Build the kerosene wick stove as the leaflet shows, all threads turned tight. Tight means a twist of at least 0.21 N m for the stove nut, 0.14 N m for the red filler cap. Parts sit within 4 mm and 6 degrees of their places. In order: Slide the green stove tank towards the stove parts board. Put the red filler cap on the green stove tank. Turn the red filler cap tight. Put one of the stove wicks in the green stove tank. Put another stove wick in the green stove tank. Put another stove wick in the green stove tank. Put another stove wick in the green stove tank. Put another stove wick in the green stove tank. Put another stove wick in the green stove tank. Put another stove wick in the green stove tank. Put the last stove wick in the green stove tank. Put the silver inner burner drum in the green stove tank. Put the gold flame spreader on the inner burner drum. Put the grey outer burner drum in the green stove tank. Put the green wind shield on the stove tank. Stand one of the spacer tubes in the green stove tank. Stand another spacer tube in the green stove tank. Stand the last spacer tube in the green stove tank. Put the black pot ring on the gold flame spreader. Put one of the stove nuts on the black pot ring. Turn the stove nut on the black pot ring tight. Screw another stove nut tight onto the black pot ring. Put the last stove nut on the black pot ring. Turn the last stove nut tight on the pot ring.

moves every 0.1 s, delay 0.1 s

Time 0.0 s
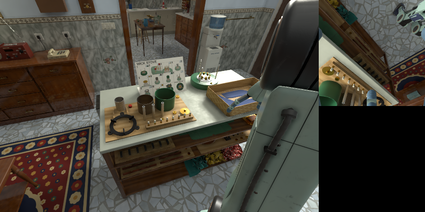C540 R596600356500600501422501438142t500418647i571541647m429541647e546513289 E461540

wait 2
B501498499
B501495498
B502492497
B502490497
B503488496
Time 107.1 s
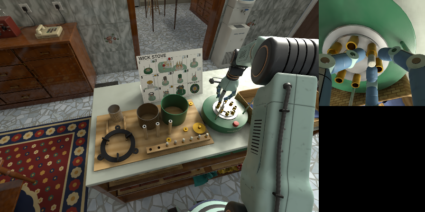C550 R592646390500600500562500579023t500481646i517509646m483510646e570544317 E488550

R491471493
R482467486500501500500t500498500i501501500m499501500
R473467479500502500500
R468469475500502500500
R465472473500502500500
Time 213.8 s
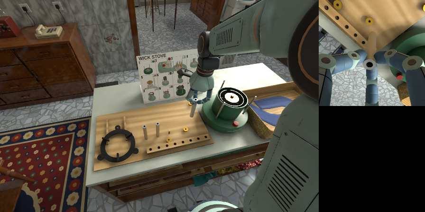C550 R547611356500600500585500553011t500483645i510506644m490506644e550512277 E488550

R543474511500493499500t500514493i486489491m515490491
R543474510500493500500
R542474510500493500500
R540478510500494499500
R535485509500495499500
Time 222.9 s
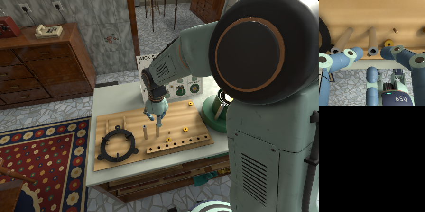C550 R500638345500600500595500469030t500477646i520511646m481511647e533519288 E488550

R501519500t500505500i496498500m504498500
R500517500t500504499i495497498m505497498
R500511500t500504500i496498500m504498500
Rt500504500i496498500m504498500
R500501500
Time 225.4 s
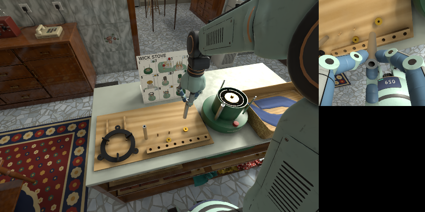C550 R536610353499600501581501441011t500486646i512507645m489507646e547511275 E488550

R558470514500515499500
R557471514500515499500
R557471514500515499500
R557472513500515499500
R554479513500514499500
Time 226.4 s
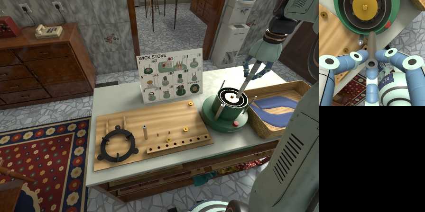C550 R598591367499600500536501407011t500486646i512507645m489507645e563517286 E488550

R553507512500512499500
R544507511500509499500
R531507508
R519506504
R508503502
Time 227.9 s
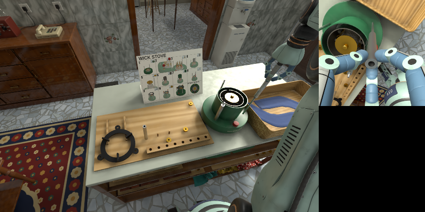C550 R622597373500600503520503402011t500486646i512506645m489506645e578527297 E488550

R500505499
R500505500
R500505500
R500506500t500512494i488491493m511491494
R500504500
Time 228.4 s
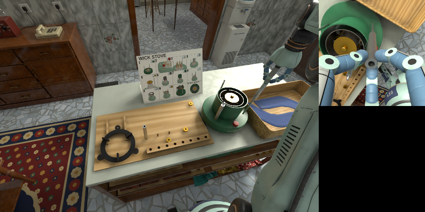C550 R623601373500600503520503402011t500486646i512506645m489506646e578527298 E488550

hold
Rm512491493
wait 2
R500501500
R499502500
R499506501
R500513501
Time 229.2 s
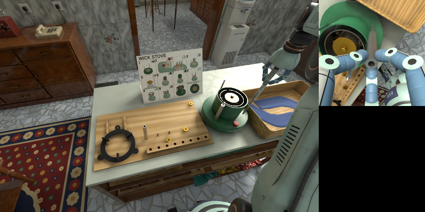C550 R622602373500600503520503402012t500486646i512507646m488506646e578527298 E488550

R500523500
R500531500
R500536500m512491492
R499539500
R499539500t500513493i486490491m513490491
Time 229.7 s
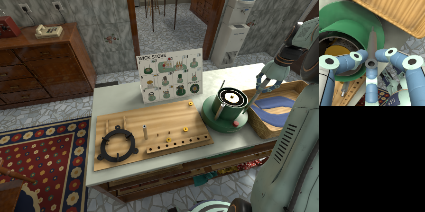C550 R622617373500600503520503402012t500486646i512506646m489506646e579529300 E488550

R500536500t500515492i484489490m515489490
R499529500t500517491i482488488m517488488
R499519501
R499510501
hold
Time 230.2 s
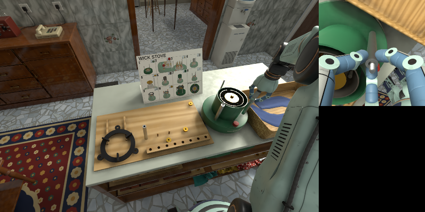C550 R622633373500600503520503402011t500486646i512507646m489506646e581534305 E488550

hold
R500500500
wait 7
Rt500514492i485489490m515490491
Rt500506497i493495496m506496496
Rt500499500i501500500m499500500
Rt500497500i502501500m498501500
Rt500496500i504502500m496502500
Rt500494500i505503500m494503500
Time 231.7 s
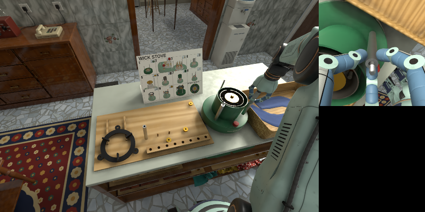C550 R622633373500600503520503402017t500483646i515508646m487508646e581534304 E488550

Ri505503500m494503500
Ri503502500
hold
R500493500
R499483500500499500500
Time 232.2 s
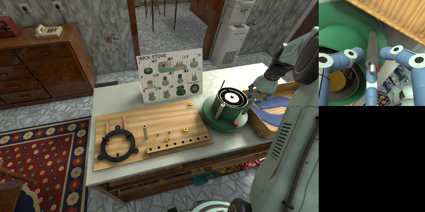C550 R622632373500600503520503402028t500478646i519511646m481511646e581533304 E488550

R496471500
R491463498t500499501i501501501m499501501
R481466495500496500500
R470475493500491500500t500499500
R459486491500487500500
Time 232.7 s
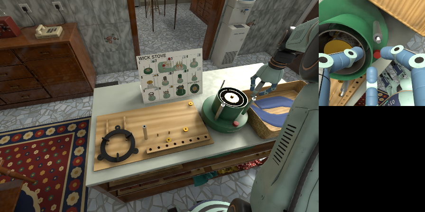C550 R616617372500600503525503403030t500477647i520511647m480512647e576528299 E488550

R451493489500483500500
R448498487500481500500
R447499487500481500500
R447499488500482501500
R448499488500482501500
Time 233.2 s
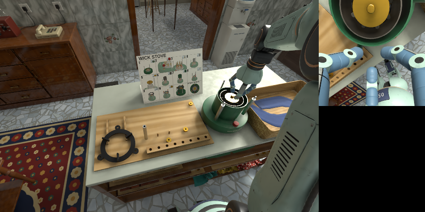C550 R589614365500600504555503416030t500477646i520512647m480512647e563518289 E488550

R448503488500481501500
R447506487500481501500
R448509488500482501500
R448512488500482501500
R448513488500482501500
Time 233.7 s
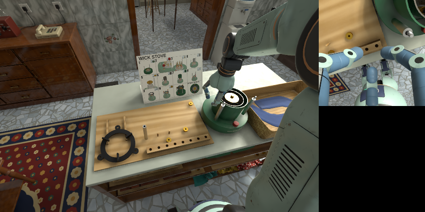C550 R557618358499600504582504443030t500477646i520512647m480512647e552513280 E488550

R448513488500481501500
R448513488500482501500
R448513488500482501500
R449513488500482501500
R448513488500482501500
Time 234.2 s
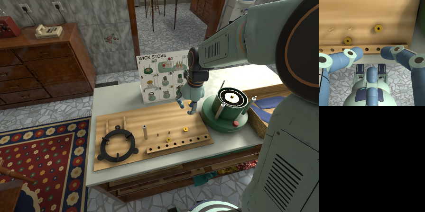C550 R531624352497600504596504471030t500477646i520512647m480512647e547513279 E488550

R448513488500482501500
R448513487500481501500
R448513488500482501500
R448513488500482501500
R451512489500485501500
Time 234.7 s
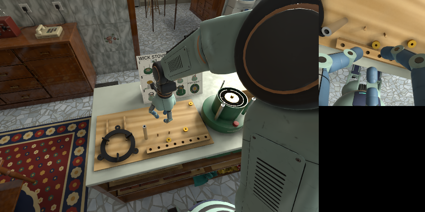C550 R500632344496600502600504509030t500477646i520512647m480512647e536516283 E488550

R456511490500488501500
R466509492500493501500
R478506495
R489503498
hold
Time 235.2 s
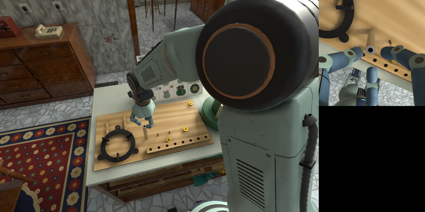C550 R484636341495600502598504521030t500477646i520512647m480512647e528519286 E488550

R500500500
hold
hold
R500504500
R500510500499500501500
R500516500
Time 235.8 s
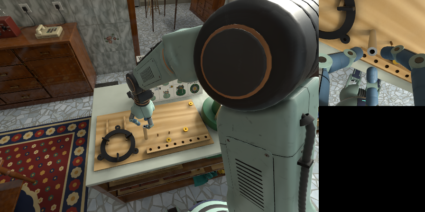C550 R484636341495600502598505520030t500477646i520512647m480512647e528520286 E488550

R500519500500501500500t500503500i496498500m504498500
R500517500t500505500
R500512500500500500500i495497499m505497499
R501507500t500505500i495497499m505497499
Rt500505500i495497500m505497500
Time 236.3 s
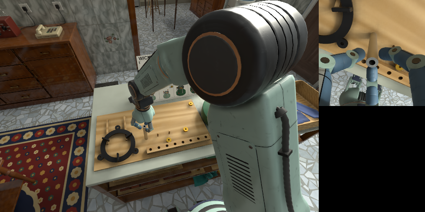C550 R484645341495600501598505519022t500481646i517510647m483510647e525523290 E488550

R500500500
Rt500505500i496498500m504497500
Rt500505497i494496496m506496496
Rt500511494i486492491m514492491
Rt500516490i479488485m521488485
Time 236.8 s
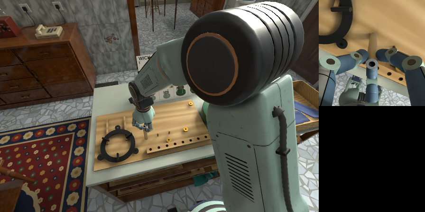C550 R484645341494600501598505520012t500486646i512507646m488507646e525523290 E488550

hold
R500493500t500515492i480489487
R500484500
R502474501
R505466503
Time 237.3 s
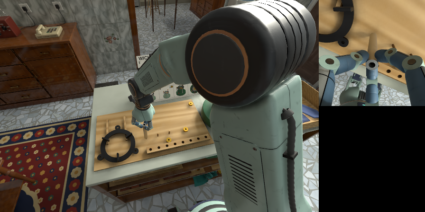C550 R485639341494600501598505520011t500487646i512506646m488507646e528521287 E488550

R515467509500504500500
R526471516500510500500
R537475522499516500500
R546479527499520500500
R551481530500522499500
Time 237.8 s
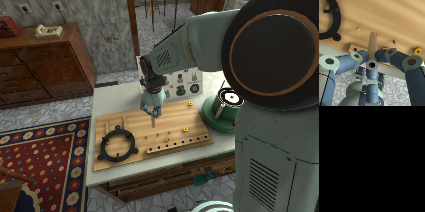C550 R501624351494600502600506498011t500487646i512506646m488507646e537516283 E488550

R552482530500523499500
R551482531500523499500
R552482531500523499500
R552482531501524499500
R552482531501524499500i480491487
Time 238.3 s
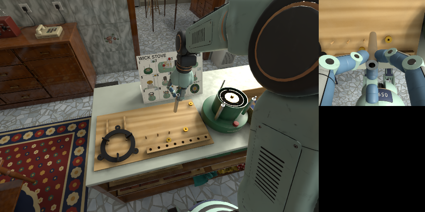C550 R529614367495600504589506455011t500487646i512506646m488507646e545517287 E488550

R552483530500523499500
R553483531500523499500
R551483531501523499500
R552482531501523499500
R551482530500523499500
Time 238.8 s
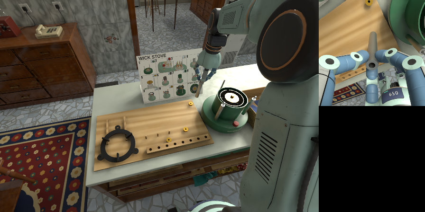C550 R558604384498600506562506421011t500487646i512507646m488507646e553522296 E488550

R551483530500523500500
R551483531500523500500
R550483530501522499500
R545486527501518499500
R537490522501512499500
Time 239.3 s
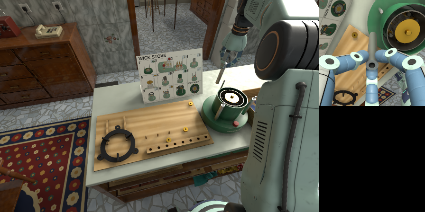C550 R585595400500600506526506403011t500487646i512507646m488507646e565536312 E488550

R527497516500507499500
R516502510
R508503505
hold
hold
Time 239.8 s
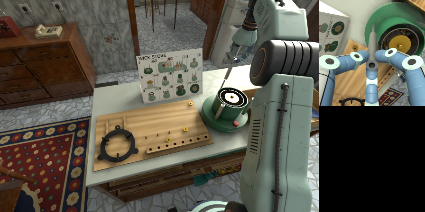C550 R594595405501600506519505402011t500487646i512507646m488507646e571546318 E488550

hold
R499500501
R499501502499500501500
R498503502498500502500
R499504502
R500505500
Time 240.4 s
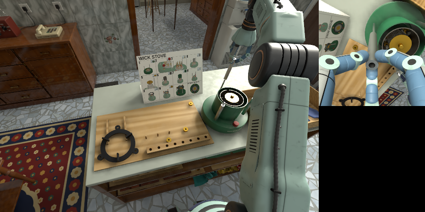C550 R593595405500600504520504402011t500487646i512507646m488507646e571548320 E488550

R500505499
R500505499
R500506500
R500508501499500500500
R500500501500500500500
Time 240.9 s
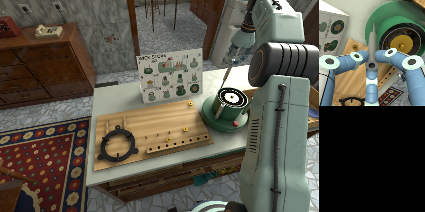C550 R593597405499600504520504402011t500487645i512506645m488507646e571548320 E488550

R500500501500500500500
Ri480492488m521489486
hold
hold
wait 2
R500501501499500500500
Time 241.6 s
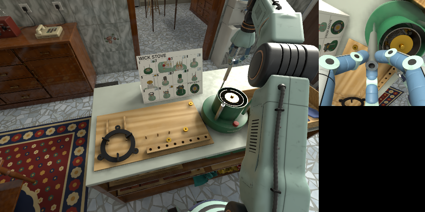C550 R593597405500600504520504402011t500487645i511507645m488507646e571548320 E488550

R501502501498500500500
R501504500
R500507500
R500509500
R500500501
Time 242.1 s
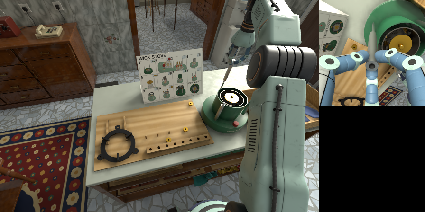C550 R593597405500600503520503402011t500487645i511507645m488507646e571550321 E488550

hold
hold
hold
hold
hold
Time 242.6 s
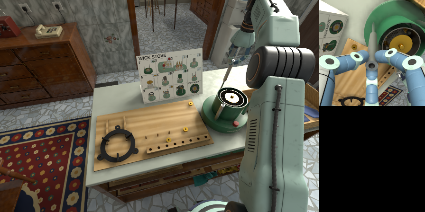C550 R593597405499600502520502402011t500487645i511507645m488507646e571551322 E488550

hold
R500500499
R500502499501500501500
R500504499
R500505500
R500505500
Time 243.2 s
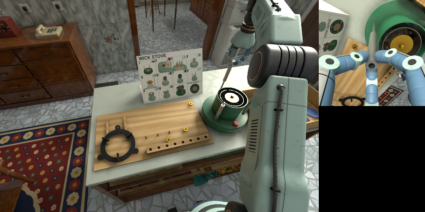C550 R593598405499600503520503402011t500487645i511507645m488507646e571549320 E488550

R500505500
R500505500
R500505500
R500504500i481492489
hold
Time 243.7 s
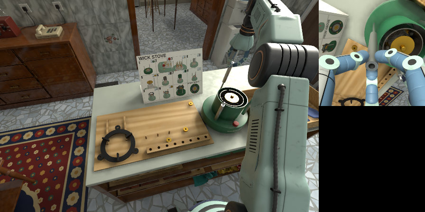C550 R593600405499600503520504402011t500487645i511507645m488507645e571548320 E488550

R500500501
hold
hold
hold
hold
hold
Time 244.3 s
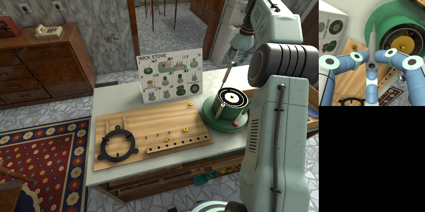C550 R593600405499600503520503402011t500487645i511507645m488507645e571548320 E488550

hold
R501502500
R501502500499501499500
R500503500
R500505501500500500500
R500503500
hold
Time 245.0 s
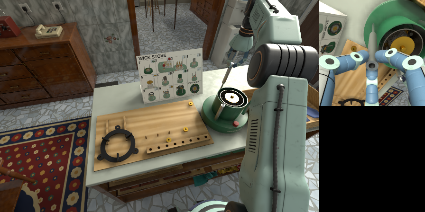C550 R593602405499600503519503402011t500487645i511507645m488507645e571548320 E488550

hold
hold
R499501501
R499503501
R500508500
R500515500
